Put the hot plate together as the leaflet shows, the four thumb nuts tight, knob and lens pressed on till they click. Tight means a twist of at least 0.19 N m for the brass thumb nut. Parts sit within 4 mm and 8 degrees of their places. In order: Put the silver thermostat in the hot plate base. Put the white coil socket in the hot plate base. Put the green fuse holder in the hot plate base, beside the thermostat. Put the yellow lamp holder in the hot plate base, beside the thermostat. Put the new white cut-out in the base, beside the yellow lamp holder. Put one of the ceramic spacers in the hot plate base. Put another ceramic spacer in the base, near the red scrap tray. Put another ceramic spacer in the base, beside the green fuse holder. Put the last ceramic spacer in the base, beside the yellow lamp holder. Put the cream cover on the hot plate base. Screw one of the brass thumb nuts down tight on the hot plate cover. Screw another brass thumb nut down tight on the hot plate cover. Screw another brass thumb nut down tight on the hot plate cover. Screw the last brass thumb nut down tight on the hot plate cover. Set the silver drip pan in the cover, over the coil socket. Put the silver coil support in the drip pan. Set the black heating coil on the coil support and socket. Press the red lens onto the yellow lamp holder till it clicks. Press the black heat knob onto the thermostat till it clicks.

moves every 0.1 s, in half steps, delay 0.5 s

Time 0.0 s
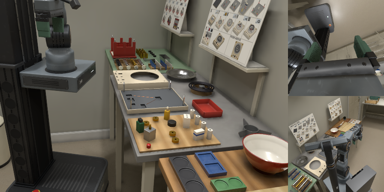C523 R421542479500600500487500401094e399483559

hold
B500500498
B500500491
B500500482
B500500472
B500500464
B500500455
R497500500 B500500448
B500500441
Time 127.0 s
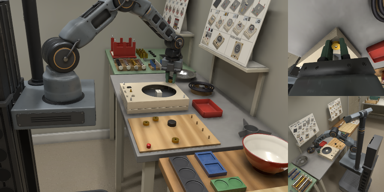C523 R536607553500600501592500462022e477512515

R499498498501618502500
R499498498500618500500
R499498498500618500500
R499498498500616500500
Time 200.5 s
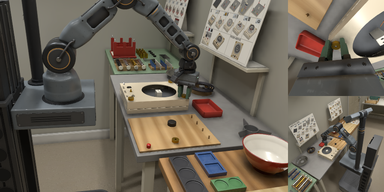C523 R547607508500600499410500544025e481507494

R500472497500498500506
R497460482502490499500
R491458462500476500500
R482470432500448500500
R476486410500422500500
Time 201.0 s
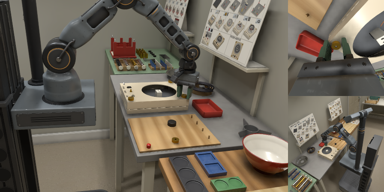C523 R547607508500600499410500544032e481507494

R473496395500410500500
R473498395498406501500
R473500395498406501500
R471500396498406501500
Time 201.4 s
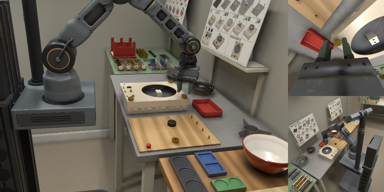C523 R545599503500600500405501532038e477503492

R470500394498406501500
R471500393498406501500
R473502395500406500500
R472508397500410500500
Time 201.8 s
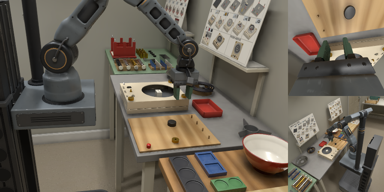C523 R539598482500600500405500468038e473499483

R475526408497430500500
R479544424497456500500
R488552455498478501500
R496548483
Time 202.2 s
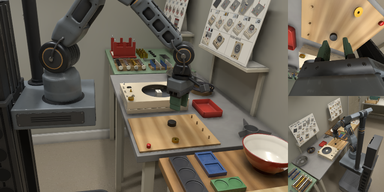C523 R533598459500600500446500416038e469497474

R500538497
R501524502
R500512500
hold
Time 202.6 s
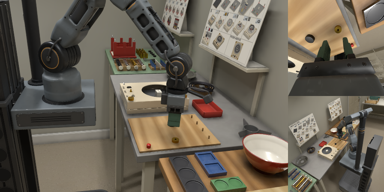C523 R528605442500600500487500401038e470498465

hold
hold
hold
R507518500
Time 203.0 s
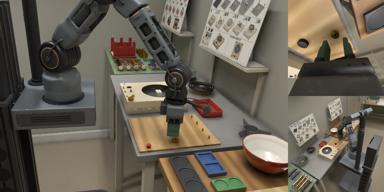C523 R528612441500600500489500401038e473502463

R516536499
R516542499
R512534499
R504520499
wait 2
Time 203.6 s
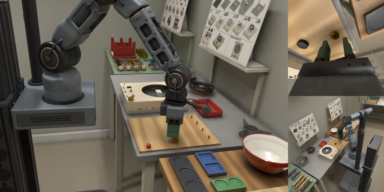C523 R529613441500600500489500401038e475503462

R500500500499500498462
R500500500
hold
hold
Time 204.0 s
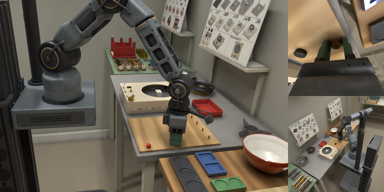C523 R531620440500600500489500401038e479508461

hold
hold
hold
hold
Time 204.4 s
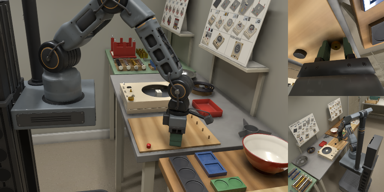C523 R531621440500600499489499401038e479508461

hold
hold
R500494500
R500486500
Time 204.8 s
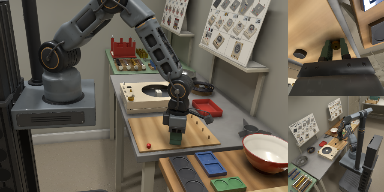C523 R531620440500600499489499401024e479508461

R500468500
R498450504501498502500
R491430519501484502500
R480420538500464500500
R469432561500436500500
R461456576500414500500
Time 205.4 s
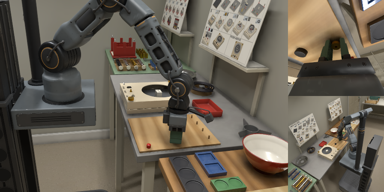C523 R531618440501600499489499401024e479507461

R456478584501402502500
R455488585501398502500
R453496587501398502500
R453500587500398500500
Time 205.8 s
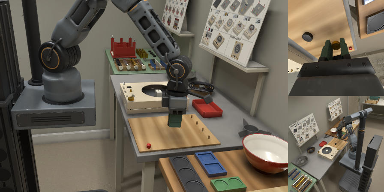C523 R528604446501600499507499400024e471499465

R453500587500398500500
R455500585501398502500
R456500587501398502500
R454500588501398502500
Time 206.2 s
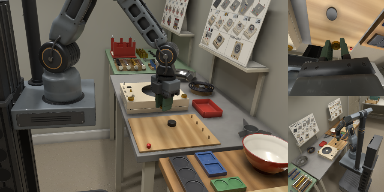C523 R519599463501600500571499429024e461492474

R453500587500398500500
R453500587503398500500
R454500588503398500500
R454500588501398502500
